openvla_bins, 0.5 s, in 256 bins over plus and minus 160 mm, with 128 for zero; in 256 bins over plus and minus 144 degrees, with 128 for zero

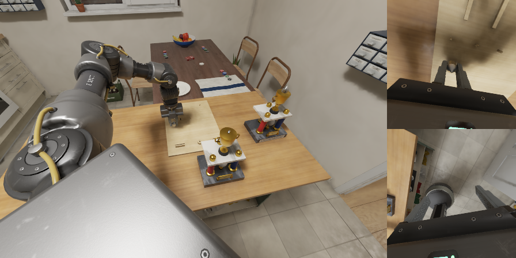R 578 212 312, 0 67 74, 76 48 -44, 110. L -111 -32 829, 0 67 74, 98 -15 13, 22. Base. Head 41 48. Camera 638, 0 -67 -74

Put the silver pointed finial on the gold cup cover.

128 128 128 128 128 128 255 184 125 35 128 128 128 0 128 128 128 128 128
